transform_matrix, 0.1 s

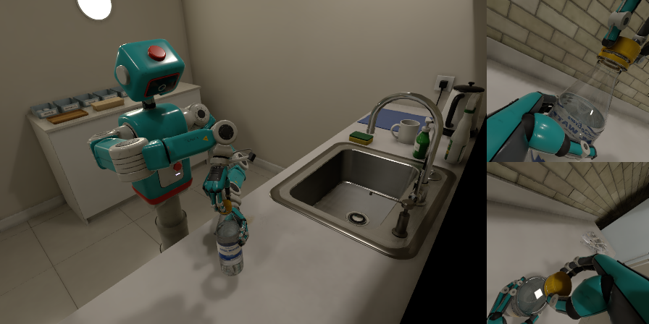R 394 -53 214, 13 5 -99, 36 -93 0, 25, tips 11 11 82, 16 46 83, 4 47 82, -6 28 37, -15 28 34. L 394 -51 116, 29 -95 -14, -96 -29 0, 55, tips 9 2 83, 14 -64 83, 2 -63 84, -8 -64 81, -19 -63 71. Camera 800 -386 617, -62 61 -49, 72 69 -6
right matrix: 0.923 0.361 0.134 0.394 0.358 -0.932 0.047 -0.053 0.142 0.004 -0.990 0.214; gripper: 0.025; thumb: 0.011 0.011 0.082; index: 0.016 0.046 0.083; middle: 0.004 0.047 0.082; ring: -0.006 0.028 0.037; little: -0.015 0.028 0.034
left matrix: 0.038 -0.956 0.292 0.394 -0.135 -0.295 -0.946 -0.051 0.990 -0.003 -0.140 0.116; gripper: 0.055; thumb: 0.009 0.002 0.083; index: 0.014 -0.064 0.083; middle: 0.002 -0.063 0.084; ring: -0.008 -0.064 0.081; little: -0.019 -0.063 0.071

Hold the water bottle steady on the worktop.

right matrix: 0.975 -0.094 0.199 0.393 -0.091 -0.996 -0.022 -0.053 0.201 0.004 -0.980 0.214; gripper: 0.010; thumb: 0.013 0.026 0.079; index: 0.015 0.039 0.081; middle: 0.004 0.040 0.080; little: -0.014 0.027 0.034
left matrix: 0.041 -0.955 0.292 0.394 -0.135 -0.295 -0.946 -0.051 0.990 -0.001 -0.141 0.117; gripper: 0.040; thumb: 0.014 -0.044 0.073; index: 0.013 -0.038 0.083; middle: 0.003 -0.052 0.083; ring: -0.007 -0.056 0.081; little: -0.019 -0.062 0.071
